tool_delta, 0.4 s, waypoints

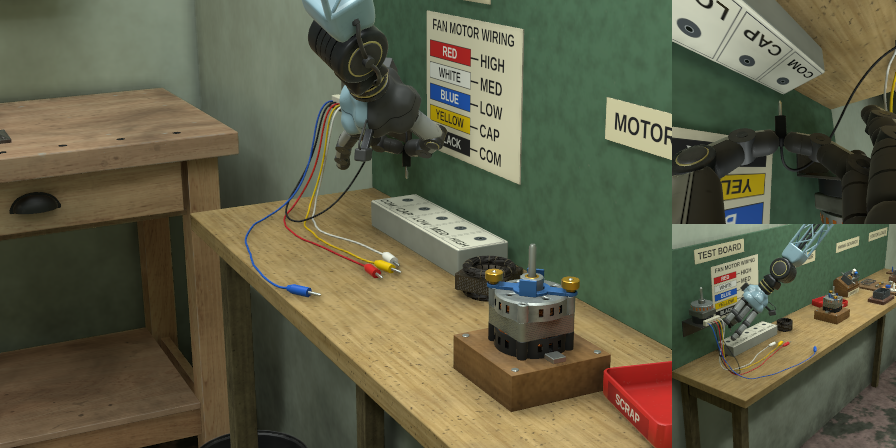R 93 396 1676, 30 69 66, -90 -2 43, 5, tips 0 -18 158, 30 95 176, 0 10 161, -30 95 176. Camera 522, -1 29 96, 100 3 0

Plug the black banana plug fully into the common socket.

R502500516497483507495t500513492i500500500m500480487r500501500
